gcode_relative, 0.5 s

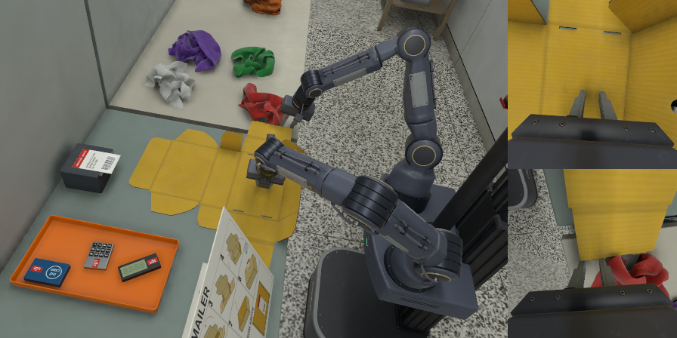R 507 -300 18, 22 -16 -96, 97 10 20, 26. L 539 8 17, 2 -35 -94, -100 -4 -1, 25. Base. Camera 514 831 958, 5 -68 -73, -97 -20 11

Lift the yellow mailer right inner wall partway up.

T1 G91 G1 X-1.6 Y0.4 Z-0.3 A6.7 B-0.6 C-10.5 S25.4
T2 G91 G1 X0.0 Y0.0 Z0.0 A0.0 B0.0 C0.0 S24.7
